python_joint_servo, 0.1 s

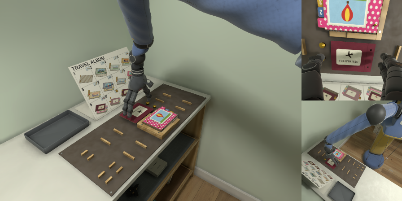R joints 110 21 132 84 43 22 92, 665 -792 64, 0 1 -100, 33 94 1, 152, tips 0 -91 177, 15 91 177, -15 91 177. Torso joints 746. Base. Camera 358 16 633, 24 -81 -53, -96 -29 0
arm.servo_j([1.915, 0.361, 2.301, 1.471, 0.746, 0.391, 1.602])
arm.gripper.move(0.152)
arm.move_thumb(0.000, -0.091, 0.177)
arm.move_index(0.015, 0.091, 0.177)
arm.move_middle(-0.015, 0.091, 0.177)
torso.move(0.746)
base.move(0.000, 0.000, 0.000)

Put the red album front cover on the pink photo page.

arm.servo_j([1.899, 0.363, 2.302, 1.468, 0.754, 0.367, 1.615])
arm.move_thumb(0.000, -0.095, 0.174)
arm.move_index(0.015, 0.095, 0.176)
arm.move_middle(-0.015, 0.094, 0.176)
